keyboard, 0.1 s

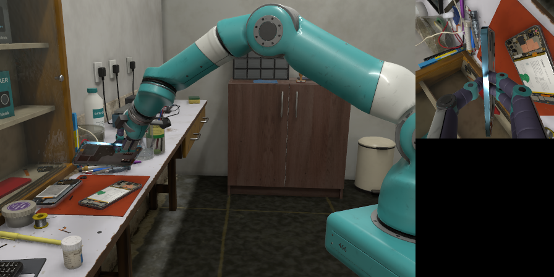R -217 251 922, -51 68 52, 32 72 -62, 0, tips 0 -6 121, 10 5 122, -10 5 122. Camera 369, 0 25 97, 100 1 0

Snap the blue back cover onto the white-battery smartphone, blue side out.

> a3 f6 s4 i3 q4 l2
